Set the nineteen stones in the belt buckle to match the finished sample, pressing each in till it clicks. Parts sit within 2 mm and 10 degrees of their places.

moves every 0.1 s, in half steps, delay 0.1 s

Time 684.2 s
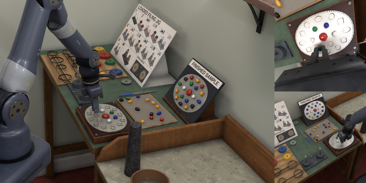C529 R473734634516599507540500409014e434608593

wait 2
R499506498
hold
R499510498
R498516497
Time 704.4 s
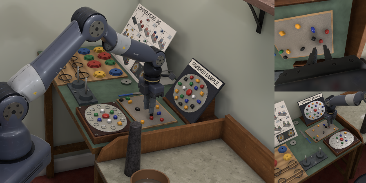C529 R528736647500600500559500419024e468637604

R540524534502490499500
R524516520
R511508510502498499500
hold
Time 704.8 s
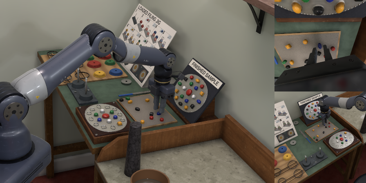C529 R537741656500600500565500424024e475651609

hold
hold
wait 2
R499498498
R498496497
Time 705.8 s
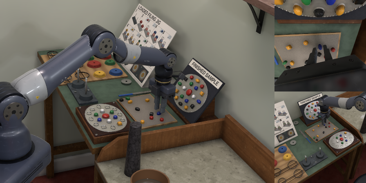C529 R537741656500600500565500424024e475652609

R499510498
R499518498
R499516498
R499510498
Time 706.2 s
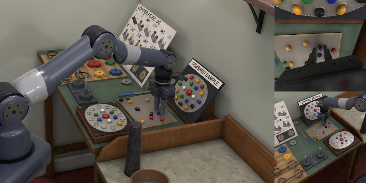C529 R537743656500600500565500424024e475653610

hold
hold
R499500498500498500476
hold
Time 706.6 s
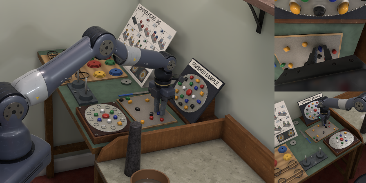C529 R537744656500600500565500424024e475653610

hold
hold
R499498498
R499484498
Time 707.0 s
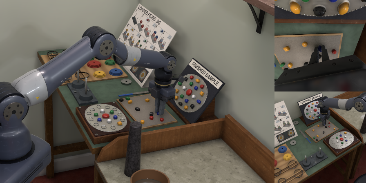C529 R537744656500600500566500425012e475653610

R496472498500498500500
R486470490500486500500
R475476478500472500500
R465476465500466500500
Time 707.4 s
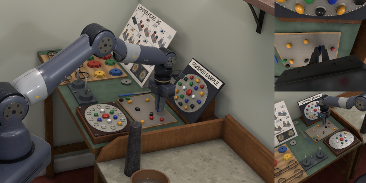C529 R536740655500600500569500428012e474649609

R454478456500464500500
R449482452500464500500
R446486451500464500500
R446490451500464500500
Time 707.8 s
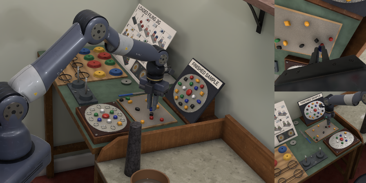C529 R527735647500600500586500448012e468636603

R446492451500464500500
R445494449498464501500
R448496450500464500500
R448504450500464500500
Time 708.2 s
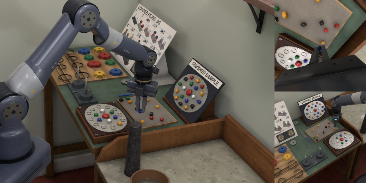C529 R515732636500600500596500474012e460624597

R446504451500464500500
R445506449498464501500
R448506450498464501500
R450506453500464500500
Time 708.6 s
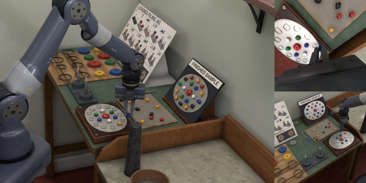C529 R504732626500600500600500501012e454616591

R455506457500464500500
R462510465500464500500
R472512473500466500500
R480514482500476500500
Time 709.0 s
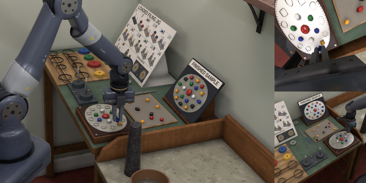C529 R494732617500600500596500528012e448611586

R489514490500486500500
R495512496
R499510498500498500500
hold
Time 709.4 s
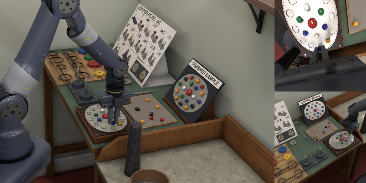C529 R491734614500600500592500540012e447610585

hold
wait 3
R502510499
hold
hold
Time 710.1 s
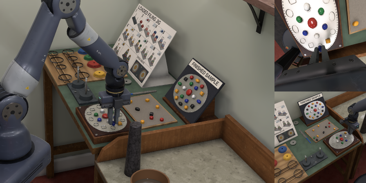C529 R491734614500600500592500540012e447611586

hold
R499514498
R499520498
R499524498
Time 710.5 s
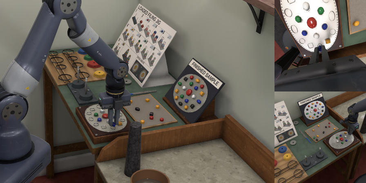C529 R491736614500600500592500540012e448611586

R500522500
R500520500
R500516500
hold
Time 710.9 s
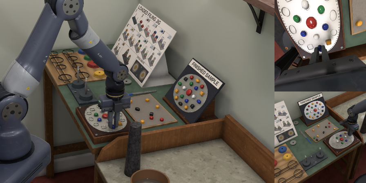C529 R491738614500600500592500540012e450612587

hold
hold
R500512500
R500510500500500500514
R500510500500500500506
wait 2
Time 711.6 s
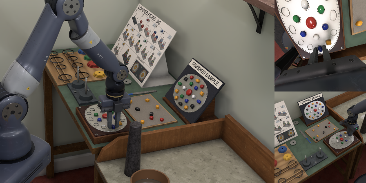C529 R491738614500600500592500540018e450613587

R499504498
R499492498
R504482502
R528484518
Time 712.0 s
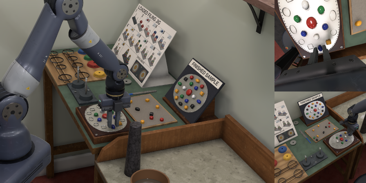C529 R491736614500600500592500540018e449612587

R554496535
R579504548
R590506555500500500506
R591508556
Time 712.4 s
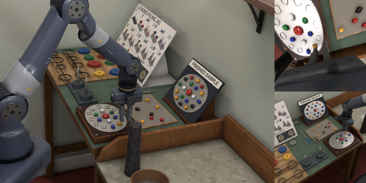C529 R505734622500600500592500540020e453615589

R592512558
R592518558
R591522556
R583528550
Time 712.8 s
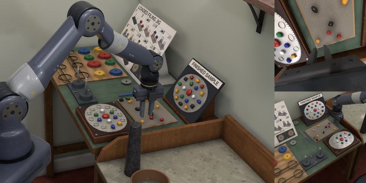C529 R525736635500600499592501540024e465628597

R570530544
R549530531
R528524518
R511514507
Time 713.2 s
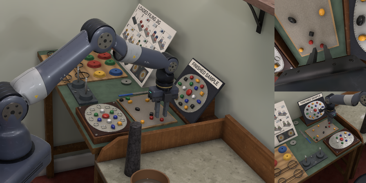C529 R539741643500600499592501540024e475644603

hold
hold
hold
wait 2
R499496498
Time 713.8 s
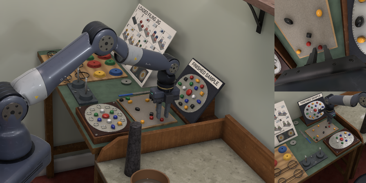C529 R540742644500600500592500540024e476647603

R499494498
hold
hold
hold
R497510499
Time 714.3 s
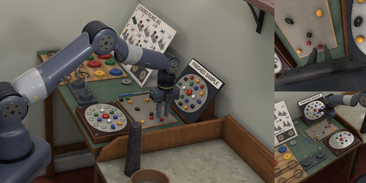C529 R540741644500600500592500540024e476646603

R497520499
R499520498
R499510498
R499504498
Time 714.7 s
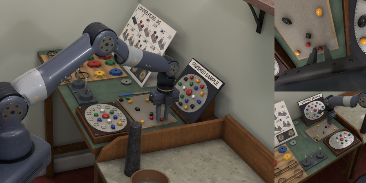C529 R540744644500600500592500540024e476648604

R499502498500500500476
hold
hold
hold
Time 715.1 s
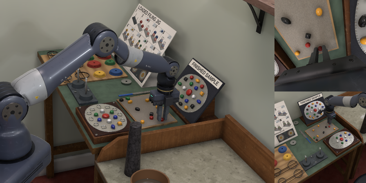C529 R540745644500600500592500540015e476648604

R497498499
R497484499
R493470497
R472464489
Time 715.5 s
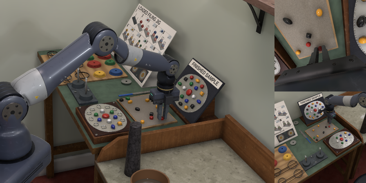C529 R539742644500600500592500540014e476647604

R446464477
R422466468
R406472462
R400482460
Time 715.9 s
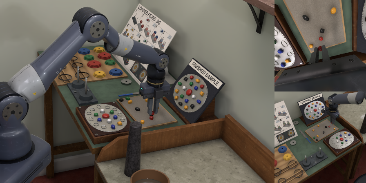C529 R526735639501600500592499540014e469634600

R400490460
R407498463
R419508468
R443514476
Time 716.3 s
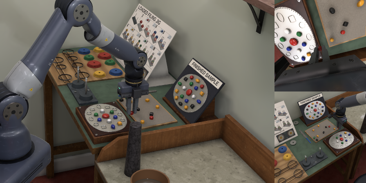C529 R506732631501600500592499540014e456620595

R467518485
R487514494
hold
hold
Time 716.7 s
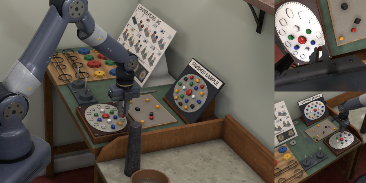C529 R500734629500600500592500540014e452616593

R499508498
hold
R501516497
R501524497
R502526499
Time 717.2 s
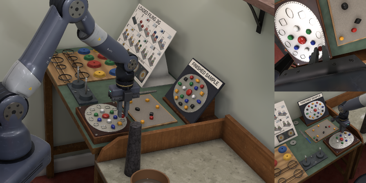C529 R500735629500600500592500540014e453617593

R500522500
R499520498
R499516498
hold
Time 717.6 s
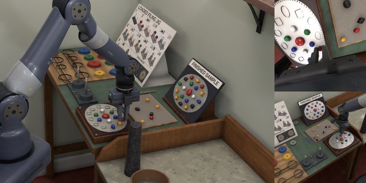C529 R500738629500600500592500540014e454618595

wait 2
R499512498
R499510498500500500514
R499510498500500500506
hold
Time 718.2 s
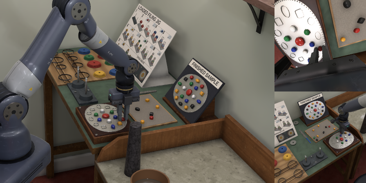C529 R500738629500600500592500540019e454618595

hold
R497504499
R497492499
R501480502500502500500
R522478512500512500500
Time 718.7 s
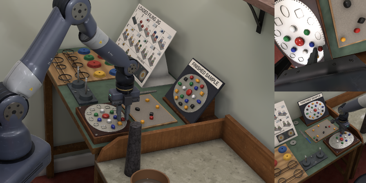C529 R500738629500600500592500540020e454618594

R544490525500526500500
R563500537500532500500
R572508545500532500503
R576518547500532500500
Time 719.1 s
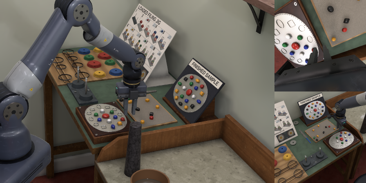C529 R508733634500600500597500525020e457621596

R574524544500532500500
R564530538502532499500
R549532531502530499500
R530528519502522499500
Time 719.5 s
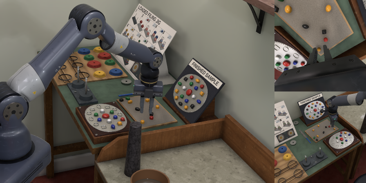C529 R524737643500600500600500501023e467633602

R518522510500514500500
R507508503
R500504500
hold
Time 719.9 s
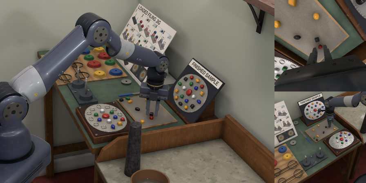C529 R529741646499600500599501489023e471640604

hold
R499510498
R499518498
R499518498
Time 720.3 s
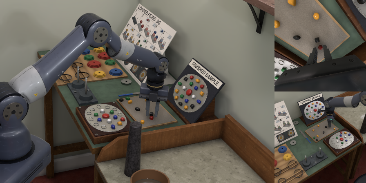C529 R529743646499600500599500489023e471640605

R499510498
hold
R499502498
R499502498502500499477
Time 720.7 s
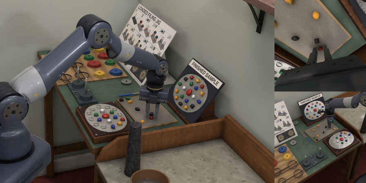C529 R529744646500600500599500489023e471641605

hold
R499500498
hold
R499498498
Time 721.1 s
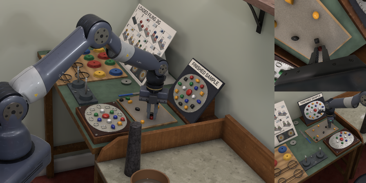C529 R529744646500600500599500489014e471641605

R499484498
R494470499500502500500
R475462501500514500500
R450464503498526501500
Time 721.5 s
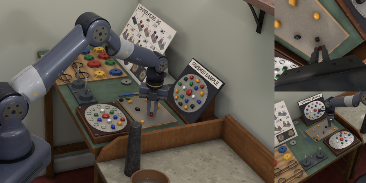C529 R528740646500600500599500487014e470639604

R425468504498532501500
R408474503500532500500
R401482503500532500500
R401490503500532500500
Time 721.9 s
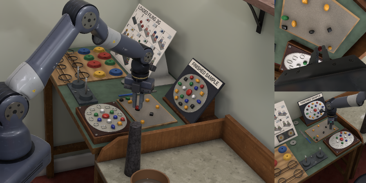C529 R511734647501600500594500465014e460628603

R411498504500532500500
R427508503499530503500
R449516501499522503500
R469516500500514500500
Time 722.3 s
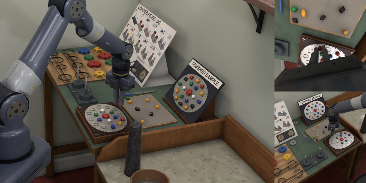C529 R494733648500600500583500444014e450620603

R487514498
hold
hold
hold
hold
